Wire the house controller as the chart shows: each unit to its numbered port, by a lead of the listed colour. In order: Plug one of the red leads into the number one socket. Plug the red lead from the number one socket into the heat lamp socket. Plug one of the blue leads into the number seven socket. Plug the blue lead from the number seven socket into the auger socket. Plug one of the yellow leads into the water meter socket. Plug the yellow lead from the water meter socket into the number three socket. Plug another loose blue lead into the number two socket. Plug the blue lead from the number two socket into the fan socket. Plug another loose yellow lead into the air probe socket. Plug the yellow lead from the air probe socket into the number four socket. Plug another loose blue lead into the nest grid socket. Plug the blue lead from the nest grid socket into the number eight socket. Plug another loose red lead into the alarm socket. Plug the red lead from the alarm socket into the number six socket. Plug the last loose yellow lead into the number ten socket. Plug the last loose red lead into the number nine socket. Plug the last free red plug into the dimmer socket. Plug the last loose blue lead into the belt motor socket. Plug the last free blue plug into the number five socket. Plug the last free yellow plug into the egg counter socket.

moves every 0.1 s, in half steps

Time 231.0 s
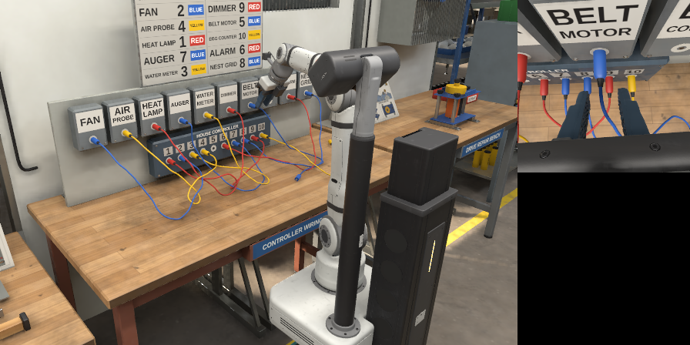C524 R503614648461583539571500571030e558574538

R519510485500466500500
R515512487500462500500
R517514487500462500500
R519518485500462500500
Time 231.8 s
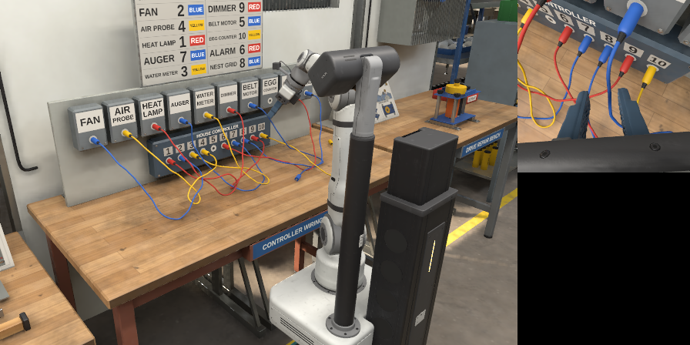C524 R512622641446583514525501597030e559574541

R527528478500464500500
R529530478500462500500
R529530478500462500500
R527530478500462500500
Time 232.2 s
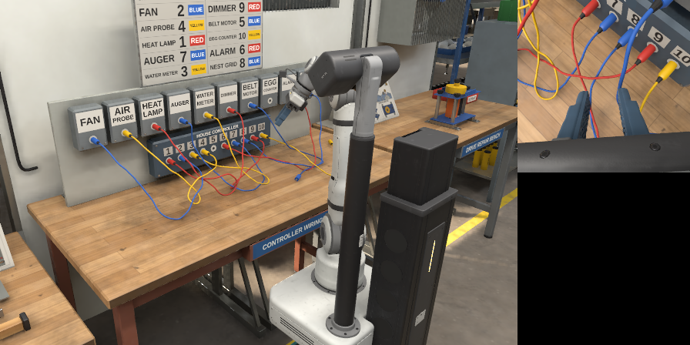C524 R517628637444583499499500600030e560574544

R527530478500462500500
R529530478500462498500
R529530478498462498500
R529530478498462500500
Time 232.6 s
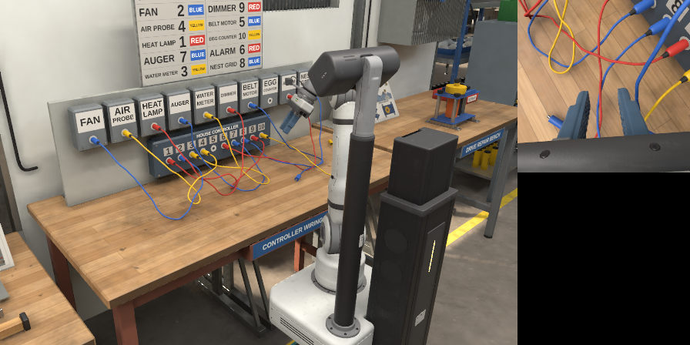C524 R523634632446583484473501596030e560575548

R527530478500462500500
R529530478500464500500
R529528476500464500500
R529530478500462498500
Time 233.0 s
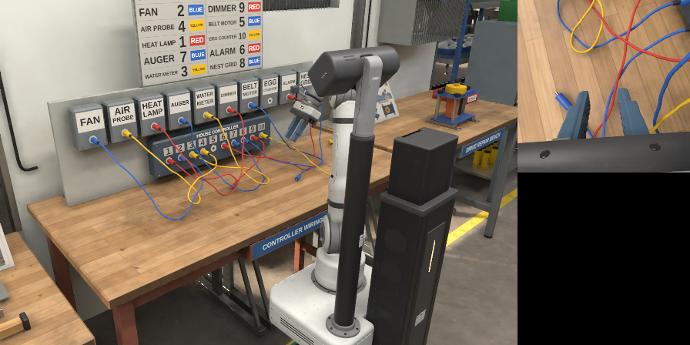C524 R529640628451582471449500586030e561576553

R527530478500462498500
R527530478500462500500
R529530478500462500500
R527528478500462500500
